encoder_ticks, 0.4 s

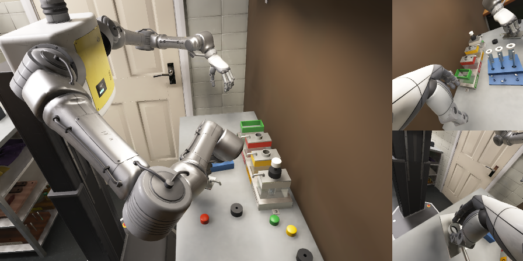R joints 48 51 -72 115 95 -60 -49, 426 -120 958, -16 -7 -99, -39 92 0, 26, tips 15 29 134, 26 70 136, 7 71 135, -11 45 61. L joints 17 70 -23 122 72 -58 -2, 550 344 1099, 0 0 -100, -70 71 0, 70, tips 12 -8 134, 25 -94 136, 7 -94 136, -12 -94 132. Torso joints 922. Base. Camera 431 -769 1615, -1 82 -57, 100 -3 -7
2592,2624,1230,3352,3125,1362,1495,26,15,29,134,26,70,136,7,71,135,-11,45,61,2243,2842,1787,3441,2872,1387,2023,70,12,-8,134,25,-94,136,7,-94,136,-12,-94,132,922,0,0,2048

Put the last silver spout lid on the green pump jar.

2592,2634,1261,3399,3030,1440,1751,11,17,50,128,24,58,133,6,62,132,-11,47,60,2243,2842,1787,3441,2872,1387,2023,70,12,-8,134,25,-94,136,6,-94,136,-12,-95,132,922,0,0,2048
